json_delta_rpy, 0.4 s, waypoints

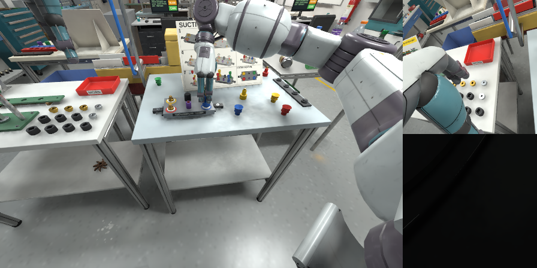R 621 -377 81, 0 0 -100, -66 75 0, 22, tips 22 36 153, 33 79 155, 9 79 155. L 768 -45 265, 0 0 -100, -100 0 0, 119, tips 22 14 152, 30 -130 154, 6 -130 154. Base. Camera 242 -50 372, 55 -44 -71, -62 -78 0

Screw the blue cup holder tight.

{"right": {"rotation": {"roll": -0.3, "pitch": -0.1, "yaw": -0.4}, "grip": 0.09, "thumb": {"thumb_x": 0.1, "thumb_y": 6.3, "thumb_z": 0.0}, "index": {"index_x": 0.0, "index_y": -6.2, "index_z": 0.1}, "middle": {"middle_x": 0.0, "middle_y": -7.4, "middle_z": 0.1}}, "left": {"position": {"x": -0.2, "y": -0.2, "z": 0.0}}, "base": {"forward": 0.3, "left": 0.2, "turn_left": 0.0}}
